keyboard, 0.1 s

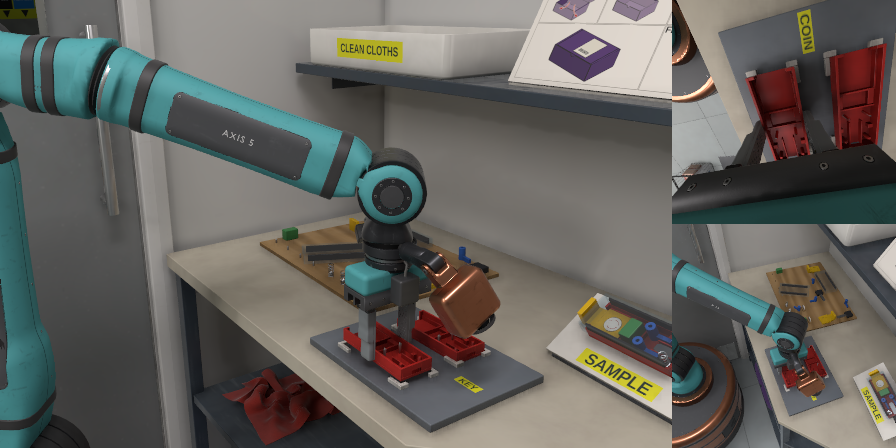R 61 444 839, -2 100 3, 83 0 55, 51. Camera 482, -1 31 95, 100 2 0

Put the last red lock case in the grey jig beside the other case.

> f2 s1 x6
